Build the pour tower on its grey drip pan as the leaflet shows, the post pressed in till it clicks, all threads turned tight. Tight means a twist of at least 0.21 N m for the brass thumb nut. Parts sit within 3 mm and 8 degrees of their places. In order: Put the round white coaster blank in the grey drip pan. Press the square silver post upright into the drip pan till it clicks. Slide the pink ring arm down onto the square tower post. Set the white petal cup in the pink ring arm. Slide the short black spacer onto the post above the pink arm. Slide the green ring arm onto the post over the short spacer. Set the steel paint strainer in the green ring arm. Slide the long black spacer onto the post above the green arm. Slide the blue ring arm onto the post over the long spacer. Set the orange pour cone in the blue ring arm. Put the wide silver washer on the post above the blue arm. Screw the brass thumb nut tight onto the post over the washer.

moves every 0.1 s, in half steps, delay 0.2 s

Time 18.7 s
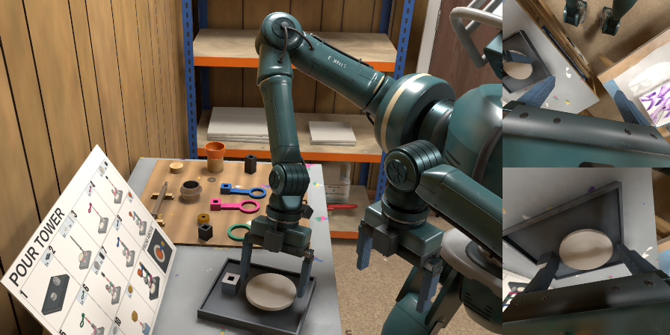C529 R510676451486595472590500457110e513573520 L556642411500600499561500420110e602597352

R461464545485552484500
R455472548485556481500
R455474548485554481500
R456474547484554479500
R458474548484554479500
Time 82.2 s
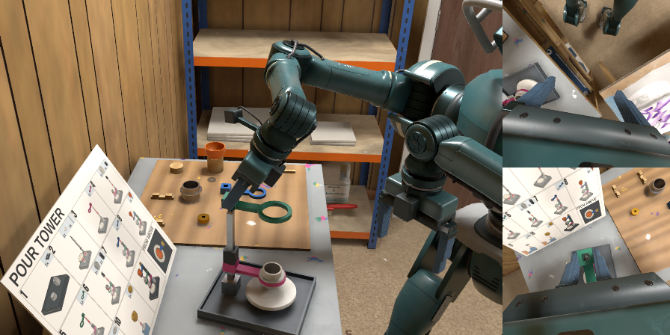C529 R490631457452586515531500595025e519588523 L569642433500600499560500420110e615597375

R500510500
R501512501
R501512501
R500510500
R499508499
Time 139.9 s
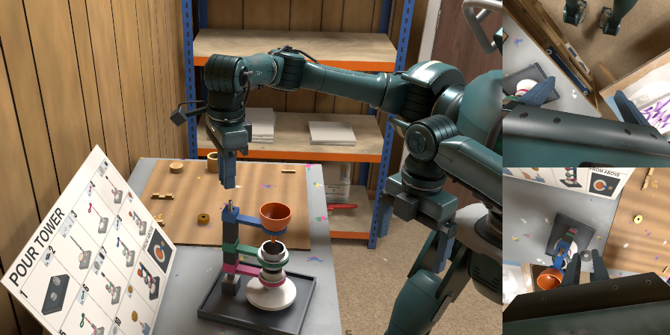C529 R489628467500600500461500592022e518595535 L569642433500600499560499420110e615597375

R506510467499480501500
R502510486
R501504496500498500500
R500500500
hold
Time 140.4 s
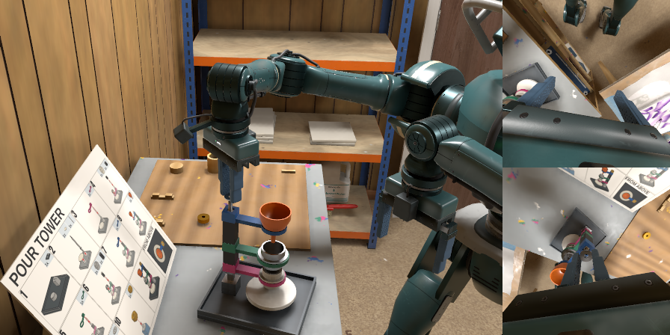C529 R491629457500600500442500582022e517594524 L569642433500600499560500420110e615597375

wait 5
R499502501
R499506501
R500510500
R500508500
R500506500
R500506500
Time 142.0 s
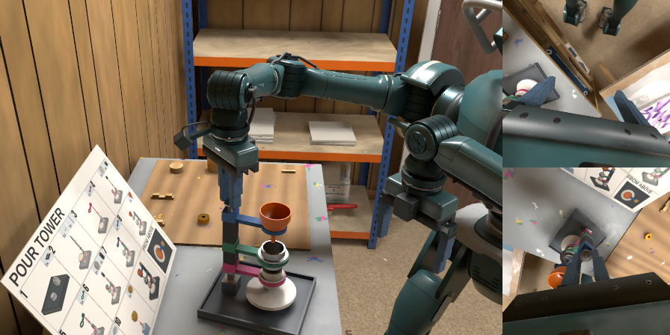C529 R491632457500600500442500581022e517595525 L569642433500600499560500420110e615597375

R500512500
R500510500
R500510500
R500508500
R500500500
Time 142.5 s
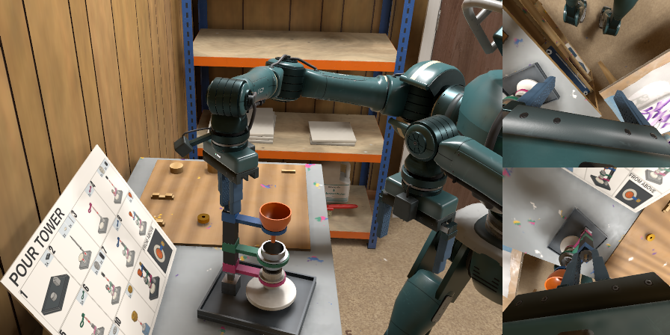C529 R491635457500600500442500581022e517597525 L569642433500600499560500420110e615597375

hold
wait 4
R500500500500500500514
hold
hold
hold
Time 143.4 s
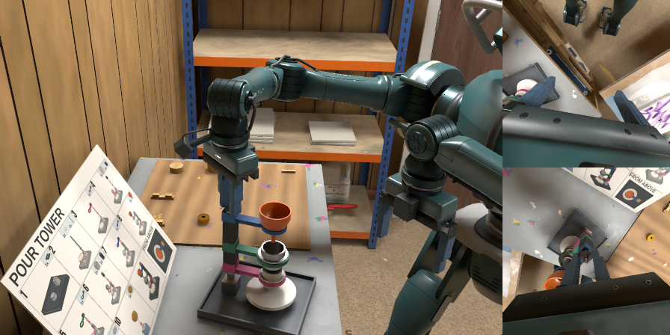C529 R491635457500600500442500581028e517597525 L569642433500600499560500420110e615597375

hold
hold
R500480500500498500520
R500460506500494500500
R504460531500480500500
R505474559500462500500
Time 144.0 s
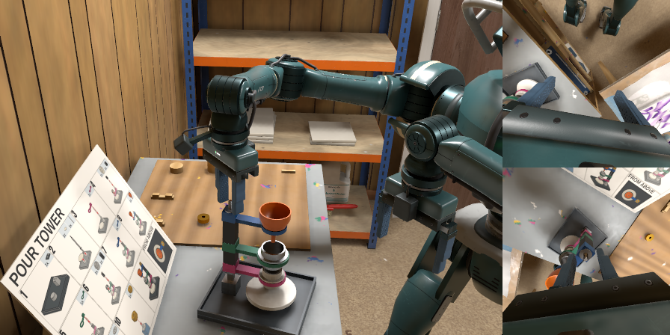C529 R490633457500600500441500581043e517596525 L569642433500600499560500420110e615597375

R503492582500450500500
R503506590500442500500
R502518589500440500500
R496524586500440500500
R487532587501440499500
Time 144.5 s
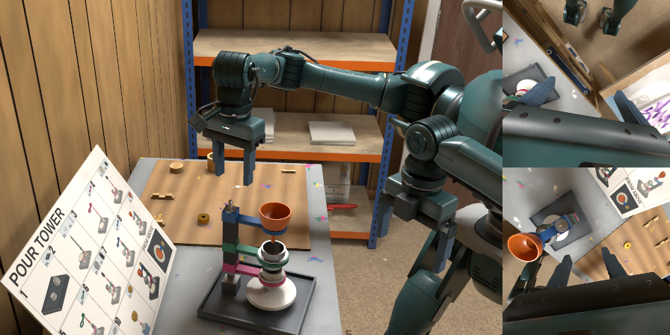C529 R492629476500600500413500550056e518596540 L569642433500600499560500420110e615597375

R479540584501440499500
R467550579500438500500
R460556575500440500500
R452564572500440500500
R444572571501440501500
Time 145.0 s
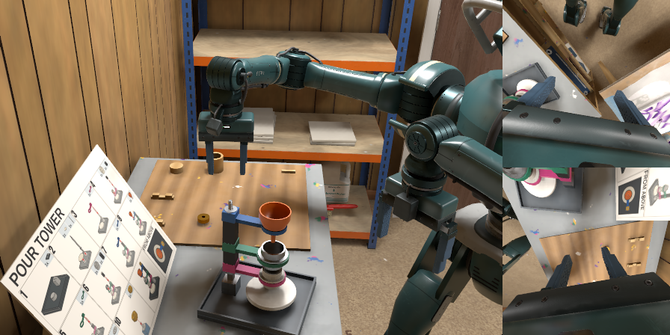C529 R486640499500600499400500495056e524603559 L569642433500600499560500420110e615597375

R446582567501442501500
R453588560500450500500
R467590541500466500500
R484586520501482501500e500514500
R493568507501492501500e499506499
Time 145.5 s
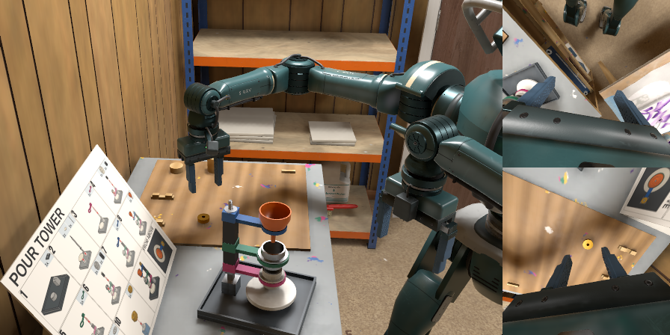C529 R473662517501600500415500447056e528609567 L569642433500600499560500420110e615597375

R499546501
R500522500
R501508499
hold
hold
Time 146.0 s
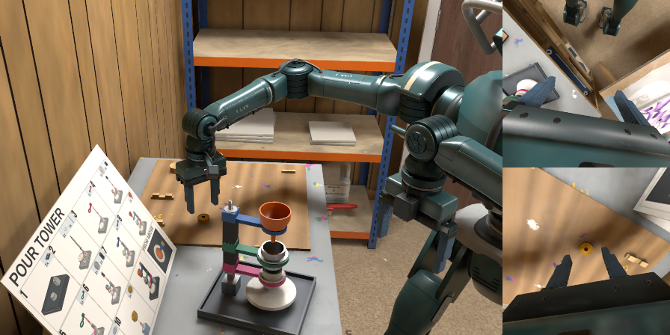C529 R471675518500600500418500442056e528611567 L569642433500600499560500420110e615597375

hold
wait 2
R500512500500500500492
R500524500
R500532500
R500534500
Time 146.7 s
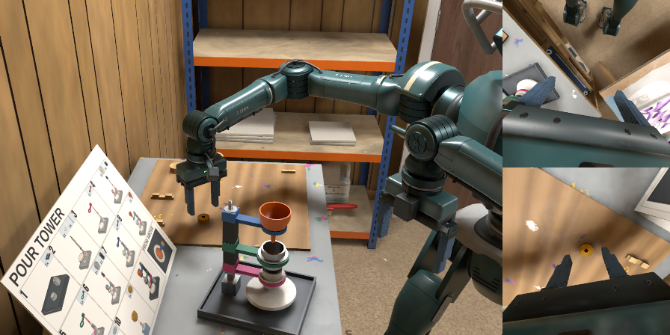C529 R471677518500600501418500442056e528612566 L569642433500600499560500420110e615597375

R500528500
R500518500
R500510500
hold
hold
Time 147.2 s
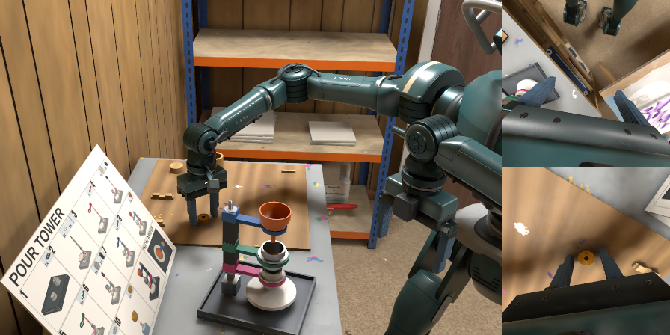C529 R471684518500600501418500442048e527614565 L569642433500600499560500420110e615597375

hold
R500500500500500500460
R500500500500500500460
R500500500500500500460
R500500500500500500464
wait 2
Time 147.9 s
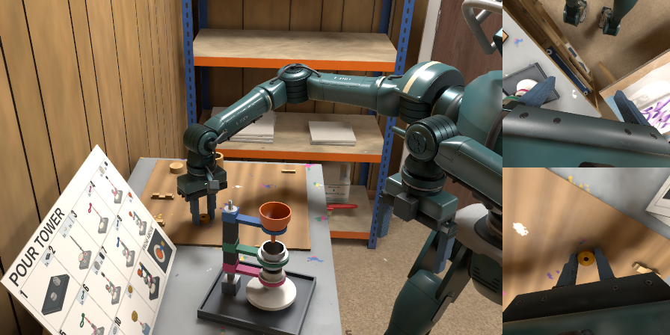C529 R471684518500600501418500442028e527614565 L569642433500600499560500420110e615597375

hold
hold
R500480500
R500456500
R503432494500494500500
R505414483500486500500
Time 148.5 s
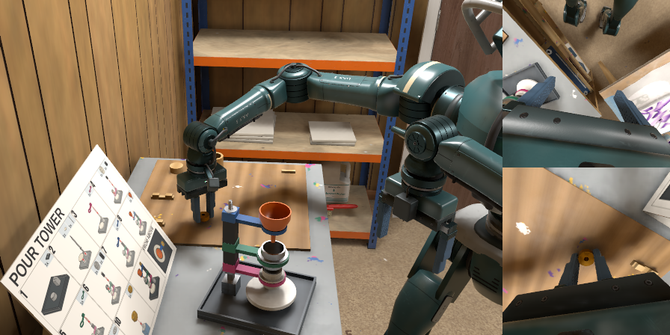C529 R471681518500600500418500442027e527613566 L569642433500600499561500420110e615597375

R511406461500474500500
R518406443499458499500
R522410430500448500500
R523414423500444500500
R525420420501442499500
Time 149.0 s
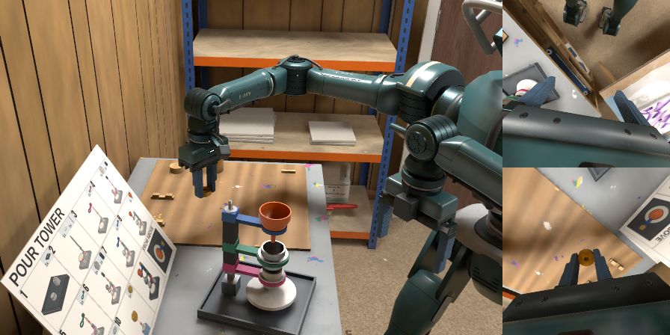C529 R474658509500600500435500424027e526609564 L569642433500600499561500420110e615597375

R525424420501442499500
R525434420500442500500e483470445
R526442423500442500500e484472441
R526452423500442500500e485476437
R524460421500442500500e488478434
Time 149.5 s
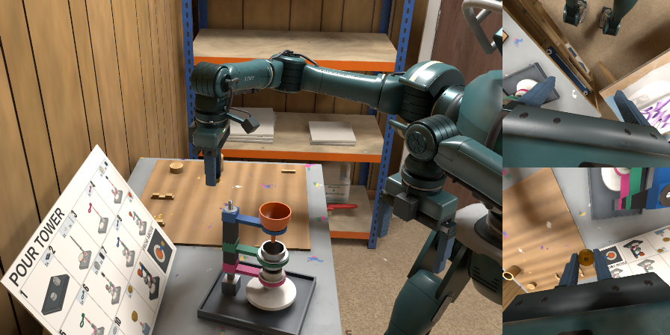C529 R481637487500600500485500401027e520602550 L569642433500600499560499420110e615597375

R525466420500442500500e492478435
R526470423499442499500e495480435
R524478430499448499500e501474446
R521486440499456501500e503474453
R514496456499468501500
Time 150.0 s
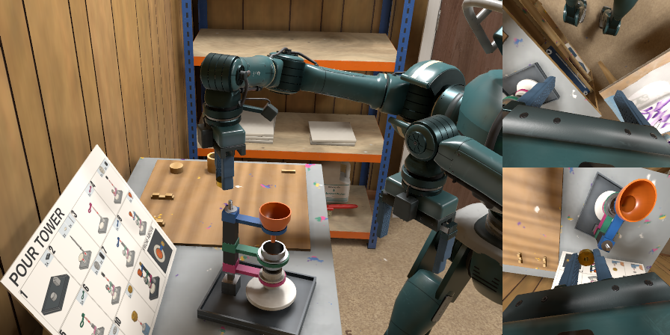C529 R488627466501600500539500408027e517596532 L569642433500600499561499420110e615596375

R509506473500480500500
R502508489500490500500
R500504497
hold
hold
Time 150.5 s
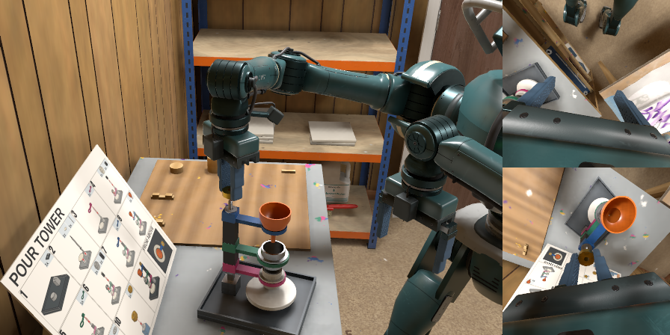C529 R491627457500600500559500419027e518593524 L569642433500600499560500420110e615597375

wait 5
R500502500
R500506500
R501508501
R501508501
R500506500
R500506500
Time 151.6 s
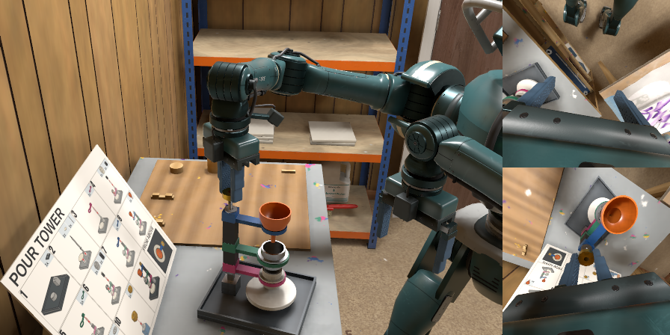C529 R491628457500600500558500419027e518593524 L569642433500600499561500420110e615597375

R500508500
R500510500
R500510500
R500510500
R500510500
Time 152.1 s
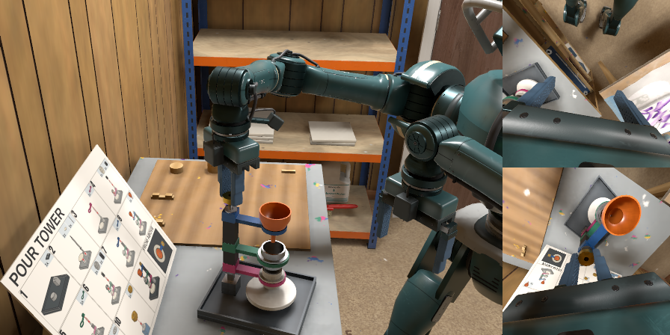C529 R491631457500600500558500419027e517594525 L569642433500600499561500420110e615597375

R500510500
R500508500
hold
hold
R500504500500524500500
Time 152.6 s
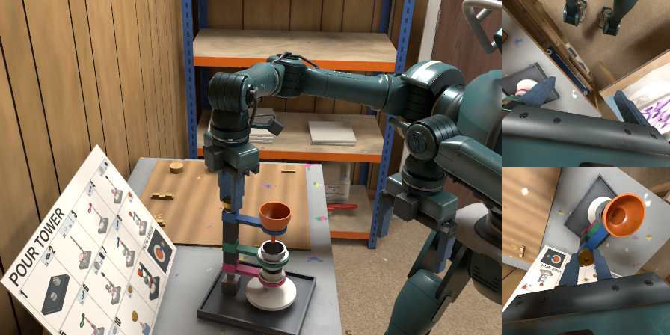C529 R491633457500600500558500419027e517595525 L569642433500600499561500420110e615597375

R500504500500554500500
R501504499500584500500
R501504499500606500500
R500504500499616499500
R500504500499620499500e502492504
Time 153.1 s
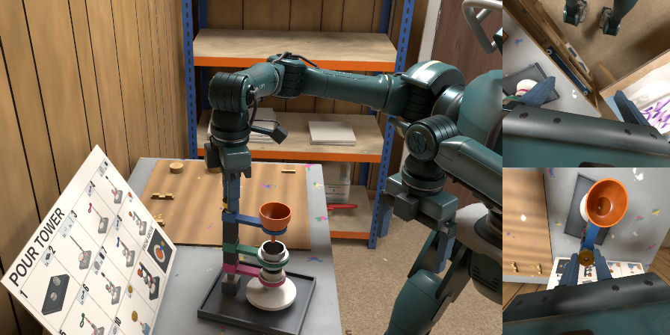C529 R491633457500600500515500401027e517595525 L569642433500600499560500420110e615597375

R500504500500620500500
R500504500500620500500
R500504500499618499500
R500504500500618500500
R500504500500618500500
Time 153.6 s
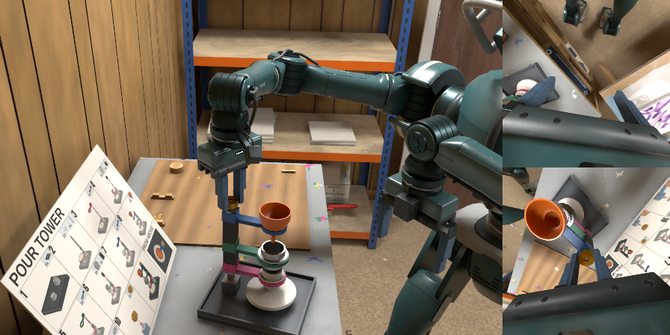C529 R491633457500600500418500443027e518594525 L569642433500600499561500420110e615597375

R499504501499618501500
R499504501500620500500
R499504501500618500500e503490506
R500504503500620500500
R500504503500620500500
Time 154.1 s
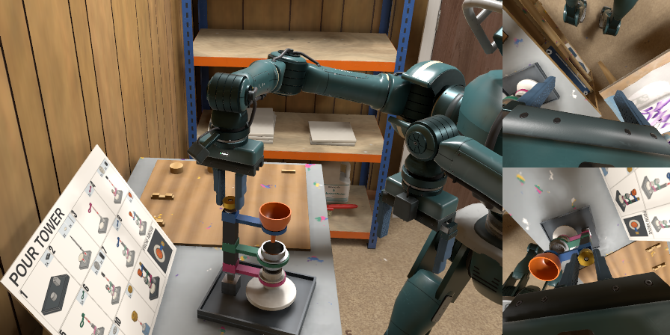C529 R490633457500600500412500548027e518593525 L569642433500600499560500420110e615597375

R500504503500618500500
R500504503500620500500
R501504501500618500500
R501504501500618500500
R501504501500618500500
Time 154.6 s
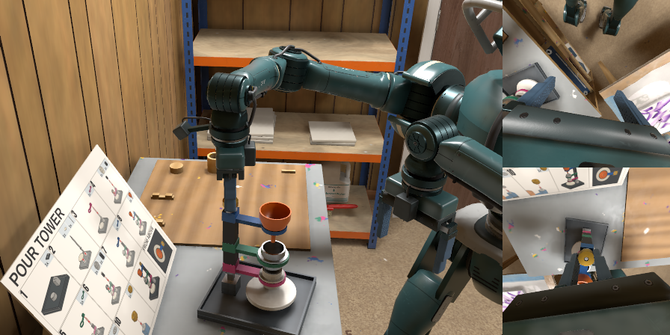C529 R490633457500600500505500600027e518591525 L569642433500600499560500420110e615597375

R501504501500618500500e503490503
R501504501500618500500
R501504501500614500500
R501504501500598500500
R501502501500576500500
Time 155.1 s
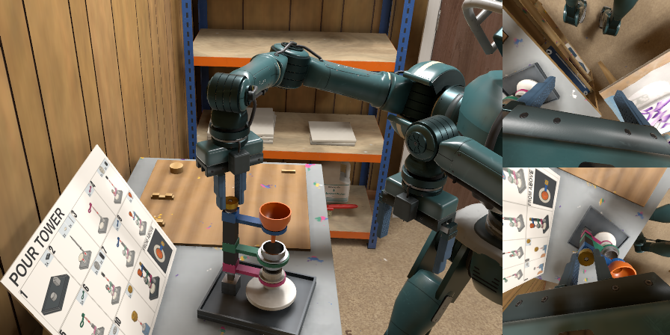C529 R490633457500600500592500540027e519589526 L569642433500600499561500420110e615597375

R501502501500544500500
hold
hold
hold
R500500500500500500500
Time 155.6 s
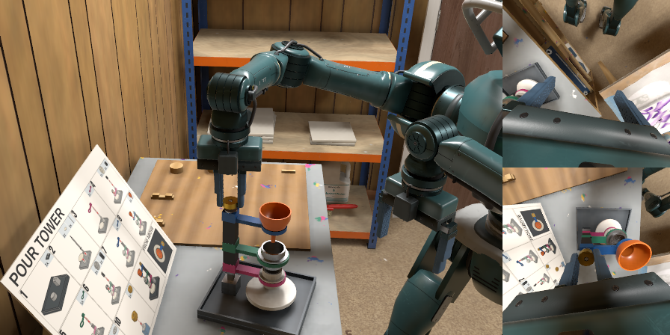C529 R491633457500600500600500494027e519589526 L569642433500600499560500420110e615597375

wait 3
R500502500500474500510
R500502500500446500500
R500502500500418500500
R501500499500394500500
R501500499500386500500
R499500499500384500500
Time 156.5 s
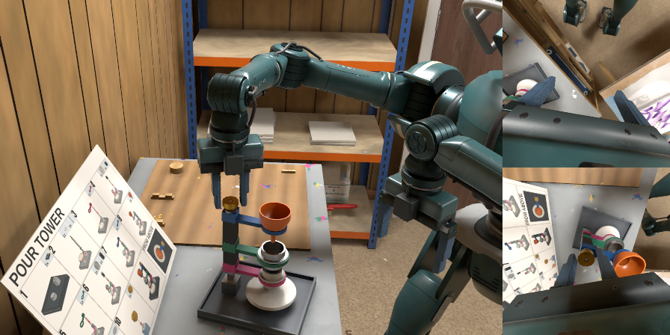C529 R491633457500600500595500530037e518590526 L569642433500600499560500420110e615597375

R500500500500384500500
R500500500500382500500
R500500500499384501500e500498503
R500500500499384501500
R500498500500382500500
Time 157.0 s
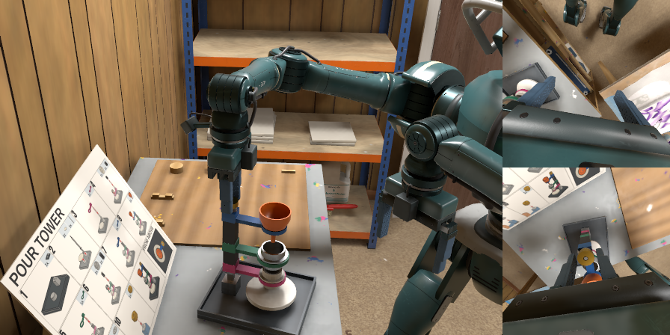C529 R491633457500600500517500599037e518592525 L569642433500600499560500420110e615597375

R500500500501384501500
R499500499500382500500
R500500500500384500500
R500500500500384500500
R500500500500382500500
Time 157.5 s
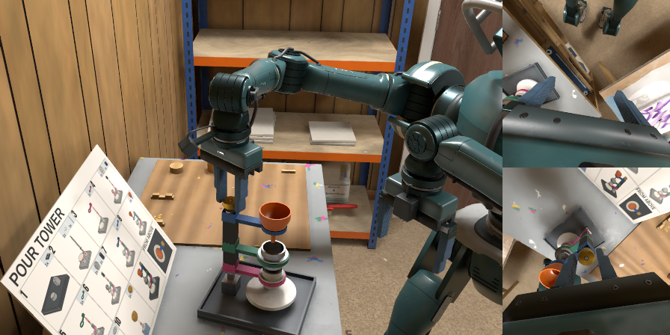C529 R491633457499600500419500559037e518593526 L569642433500600499561500420110e615597375

R500500500500384500500
R500500500500384500500e500498500
R500500500500384500500
R500500500500382500500
R500500500500382500500
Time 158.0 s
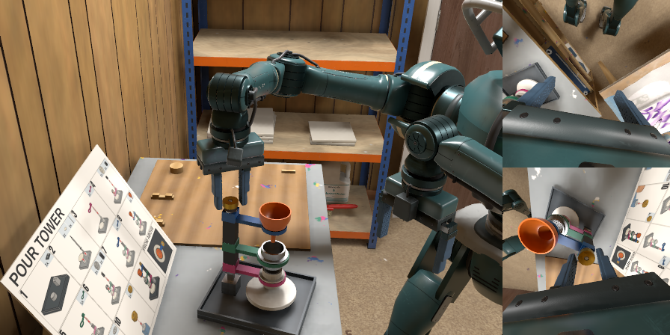C529 R491633457500600500411500455037e517594526 L569642433500600499561500420110e615597375

R500500500500382500500
R500500500501382501500
R500500500501384501500
R500500500500384500500
R500500500500388500500
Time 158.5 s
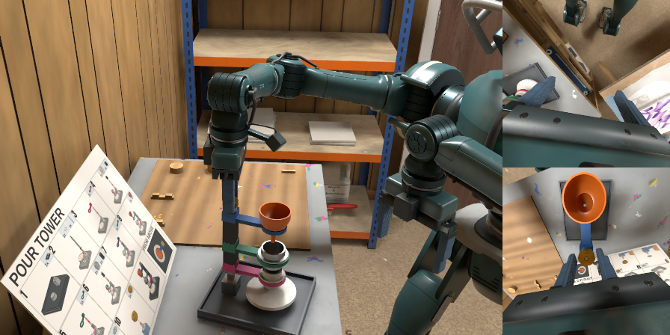C529 R491633457500600500501500400037e517595525 L569642433500600499560500420110e615597375

R500500500500402500500e500496497
R500500500500424500500
R500500500500458500500
hold
R500500500500498500500
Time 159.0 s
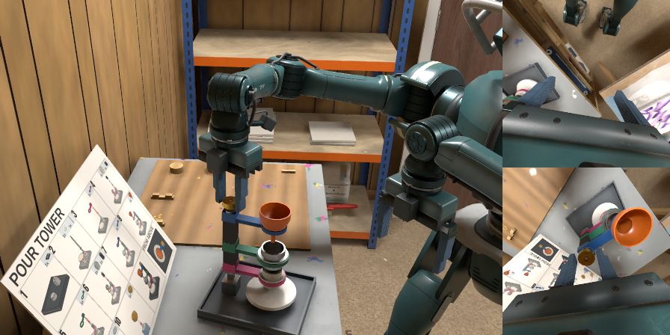C529 R491633457500600500581500442037e517596525 L569642433500600499561500420110e615597375

hold
hold
R500500500500526500489
R500500500500554500500
R500500500500582500500
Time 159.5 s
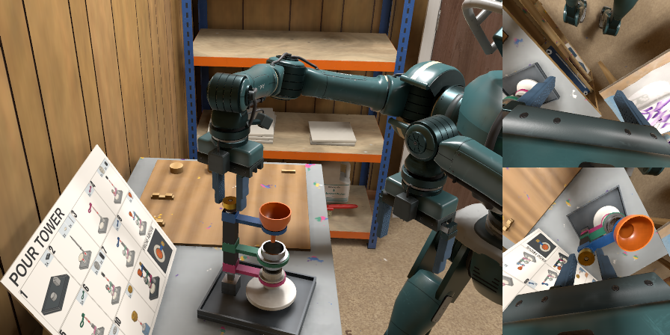C529 R491633457500600500583500445037e517596525 L569642433500600499561500420110e615597375

R500500500500604500500
R500500500500616500500
R500500500500618500500
R500500500500616500500e501492501
R500500500500616500500
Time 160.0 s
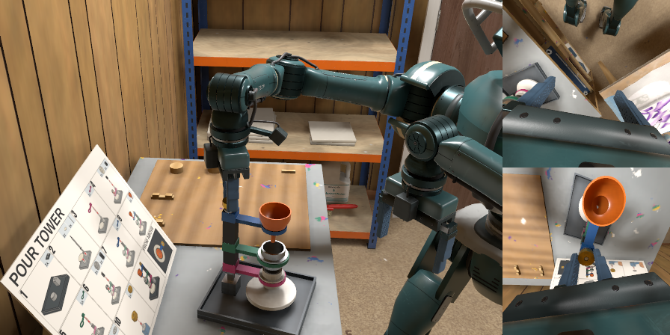C529 R491633457500600500509500400027e517596525 L569642433500600499560500420110e615597375

R500500500500618500500
R500500500500618500500
R499500501500616500500
R499500501499618501500
R501500501499618501500e502490504
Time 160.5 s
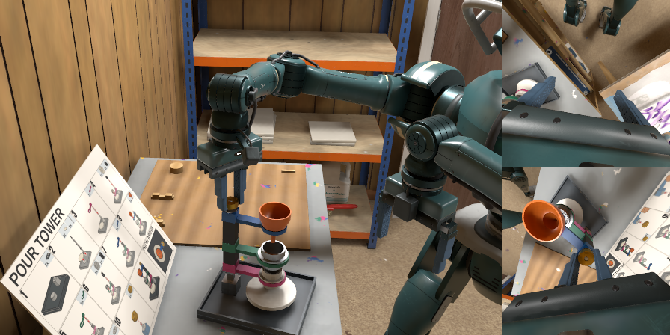C529 R491633457500600500415500447027e517594525 L569642433500600499560500420110e615597375

R501500501500618500500
R501500501499618499500
R501500501500618500500
R501500501500618500500
R501500501500616500500
